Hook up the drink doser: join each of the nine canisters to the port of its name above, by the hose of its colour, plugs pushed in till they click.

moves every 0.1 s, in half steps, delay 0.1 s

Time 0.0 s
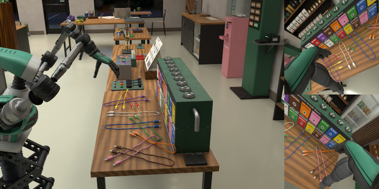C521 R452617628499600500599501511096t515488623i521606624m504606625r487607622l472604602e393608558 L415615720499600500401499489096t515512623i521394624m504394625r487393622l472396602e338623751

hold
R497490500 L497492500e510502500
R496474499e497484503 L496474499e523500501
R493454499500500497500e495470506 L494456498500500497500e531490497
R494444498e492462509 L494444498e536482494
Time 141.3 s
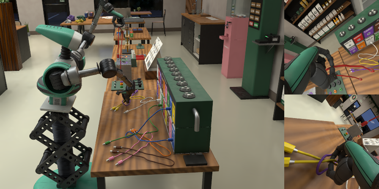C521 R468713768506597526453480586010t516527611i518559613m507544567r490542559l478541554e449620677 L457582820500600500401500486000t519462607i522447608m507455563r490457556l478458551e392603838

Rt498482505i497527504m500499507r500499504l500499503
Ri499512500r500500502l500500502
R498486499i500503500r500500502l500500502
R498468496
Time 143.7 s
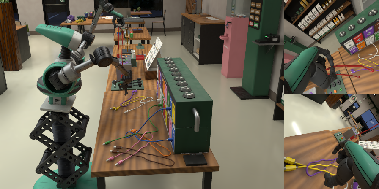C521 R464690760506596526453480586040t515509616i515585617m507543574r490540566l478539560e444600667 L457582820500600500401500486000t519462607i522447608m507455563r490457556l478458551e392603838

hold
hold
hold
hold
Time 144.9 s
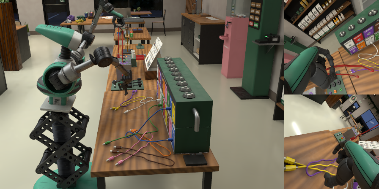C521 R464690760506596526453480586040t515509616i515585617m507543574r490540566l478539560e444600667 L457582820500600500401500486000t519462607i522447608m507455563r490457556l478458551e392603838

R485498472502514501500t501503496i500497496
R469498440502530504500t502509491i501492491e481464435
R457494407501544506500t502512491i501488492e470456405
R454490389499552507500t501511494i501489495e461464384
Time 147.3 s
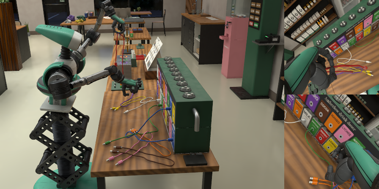C521 R482658662508599506596491525013t517527607i517567608m507543574r490540566l478539560e396624593 L459588769484598490401485503000t519462607i522447608m507455563r490457556l478458551e406595827

R474452375498562509500 L499518388492510509500
R464464374496562507500 L498518387491510508500
R457480373498562509500 L497518388491510508500e537482455
R453492372498562509500 L497518388491510508500e535482451
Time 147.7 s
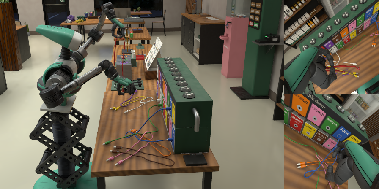C521 R475653640505600503599496488013t517527607i517567608m507543574r490540566l478539560e386633590 L459591749479597486403480510000t519462607i522447608m507455563r490457556l478458551e414591818

R447498373498562509500 L497518388492510509500e538484445
R446504377496548507500 L497520388491510511500e537488443
R448506381496530505500 L497518388490510509500e534488440
R452508395497514503500 L495522390491510508500e533492439
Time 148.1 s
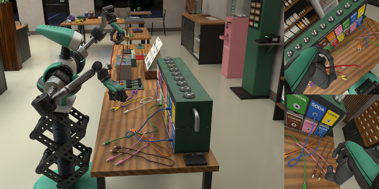C521 R464653615500600501590500457013t517527607i517567608m507543574r490540566l478539560e374645591 L457595726471594483405474518000t519462607i522447608m507455563r490457556l478458551e421588806

R458510413 L493524390491510508500e534494434
R472506446497502500500 L493526390492510509500e532498433
L496526392491510508500e532502430
L499518426493506505500e520502451
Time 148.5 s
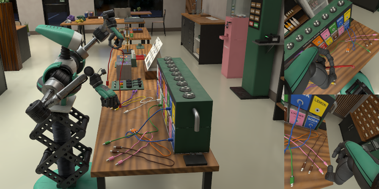C521 R458655603500600501589500455013t517527607i517567608m507543574r490540566l478539560e367652593 L456601701463591480409469527000t518462607i522447608m507455563r490457556l478458551e427588792

L500508469
R502498501
hold
hold
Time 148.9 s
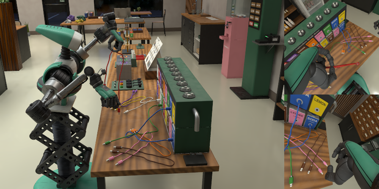C521 R458655603500600500589500455013t517527607i517567608m507543574r490540566l478539560e368652593 L456601700463591479409469528000t518462607i522447608m507455563r490457556l478458551e428588790

hold
L500514456496504505500
L501528415494508508500
L503540390492510509500
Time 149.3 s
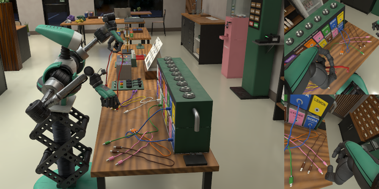C521 R458655603500600500589500455013t517527607i517567608m507543574r490540566l478539560e368652593 L455604692460589479411467531000t518462607i522447608m507455563r490457556l478458551e430589784

L503542390492510509500e520516420
L506550399492510509500e517522426
L513562412491510508500e515524435
L528576445493508502500e517530467
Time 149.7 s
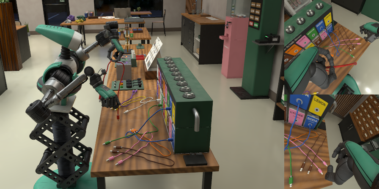C521 R458655603500600500589500455013t517527607i517567608m507543574r490540566l478539560e368652593 L457616669452585477416463540000t518462607i522447608m507455563r490457556l478458551e434593768

L542588480498506496500e519534495
L549588520502504488500
L549586548504502485500
L546580567506500484500
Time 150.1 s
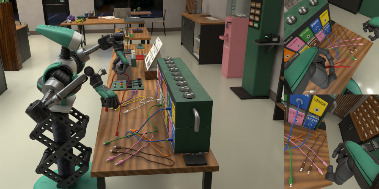C521 R458655603500600500589500455013t517527607i517567608m507543574r490540566l478539560e368652593 L465632672457588480415468542000t518462607i522447608m507455563r490457556l478458551e438600772

L544576573507502485500
L544574573507502485500e503522565
L541574573507502485500e500520562
L541574573507502485500e497520560
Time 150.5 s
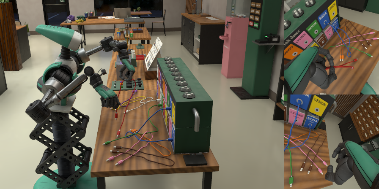C521 R458655603500600500589500455013t517527607i517567608m507543574r490540566l478539560e368652593 L475647687466593484412475541000t518462607i522447608m507455563r490457556l478458551e439605785

L541574573506502484500
L539578572506502484500
L538580568506502487500
L536584563507502485500
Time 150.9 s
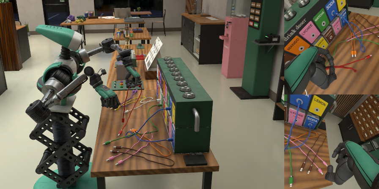C521 R458655603500600500589500455013t517527607i517567608m507543574r490540566l478539560e368652593 L484666703476597489411483542000t518462607i522447608m507455563r490457556l478458551e439611796

L535588561507502485500e495532537
L533592554507502485500e494528532
L533594551507502485500e498528522
L531598547507502485500
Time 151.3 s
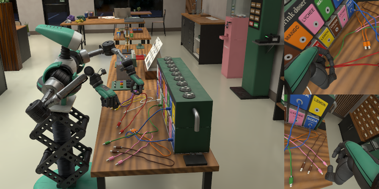C521 R458655603500600500589500455013t517527607i517567608m507543574r490540566l478539560e368652593 L491685714486599494410490543000t518462607i522447608m507455563r490457556l478458551e438617802

L530598543506502484500
L526598540506500484500
L523596538504500485500
L521584531505502488500e502538504
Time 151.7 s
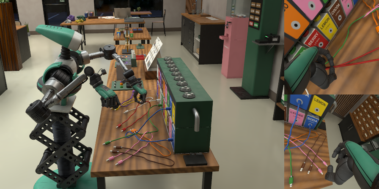C521 R458655603500600500589500455013t517527607i517567608m507543574r490540566l478539560e368652593 L496702721495600497410497544000t518462607i522447608m507455563r490457556l478458551e438626805

L518568525503502490500e502530501
L511538515504500493500e501514498
L503514505
hold
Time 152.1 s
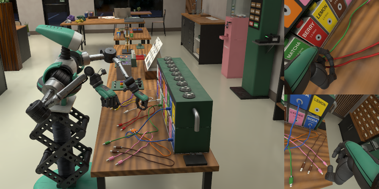C521 R458655603500600500589500455013t517527607i517567608m507543574r490540566l478539560e368652593 L499711725500600500410500544000t518462607i522447608m507455563r490457556l478458551e438630805

hold
hold
Lt500491495
Lt499498500i497502499m500501503r500501502l500501501
Lt498514504i495486503m500502507r500502505l501501503
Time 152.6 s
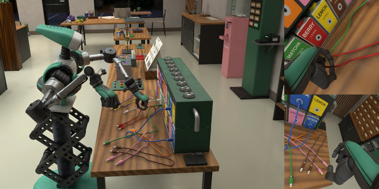C521 R458655603500600500589500455013t517527607i517567608m507543574r490540566l478539560e368652593 L498712725500600500410500544000t518462607i522447608m507455563r490457556l478458551e439630805

Lt496523505i494474505m500501507r500504507l501502507
Lt497524504i495472504m500500506r500502508l501501505
Lt498516501i497482501m500500506
Lt500507500i499493500l500500502
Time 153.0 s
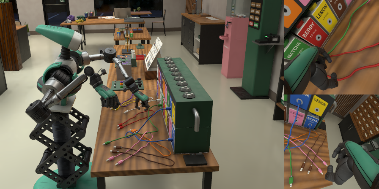C521 R458655603500600500589500455013t517527607i517567608m507543574r490540566l478539560e368652593 L498711724500600500410500544030t514484612i516422613m507456570r490460564l479460557e439630805

hold
L499496502r500500501l500500502
L496482502
L492466501l500501501
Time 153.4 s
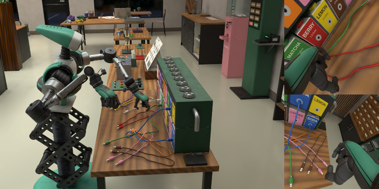C521 R458655603500600500589500455013t517527607i517567608m507543574r490540566l478539560e368652593 L498711725500600500410500544036t515488612i515418613m507457574r490460566l478460559e438630805

L480454502
L472446503
L461444504
L455444504e482464522
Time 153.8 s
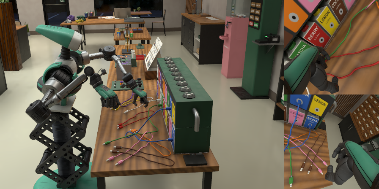C521 R458655603500600500589500455013t517527607i517567608m507543574r490540566l478539560e368652593 L494702725500600499410501544036t515488612i515418613m507457574r490460566l478461559e436625809

L449450505
L452456504
L456464503
L465472502
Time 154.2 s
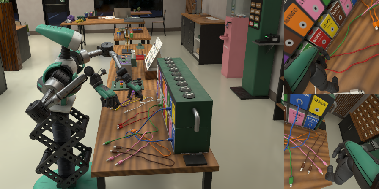C521 R458655603500600500589500455013t517527607i517567608m507543574r490540566l478539560e368652593 L484691726501600499410501544036t515488612i515418613m507457574r490460566l478461559e432619814

L479484503
hold
hold
hold
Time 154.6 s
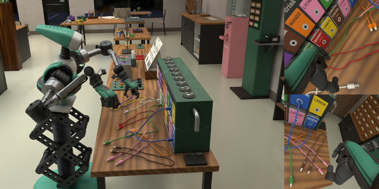C521 R458655603500600500589500455013t517527607i517567608m507543574r490540566l478539560e368652593 L481689726500600499410501544036t515488612i515418613m507457574r490460566l478461559e431618815

Rt501499501i500501502
Rt501493509i498508511
Rt501484516i497523517
Rt498468516i498531514
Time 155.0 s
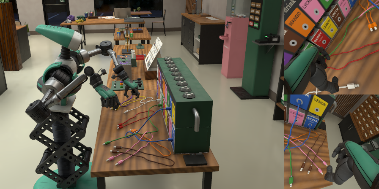C521 R458655603500600500589500455025t518521615i515577619m507543574r490540566l478539560e368652593 L481689726500600500410500544036t515488612i515418613m507457574r490460566l478461559e431618815

Rt498469508i500526505
Rt498477501
Rt499490498i501506498
Rt499495499
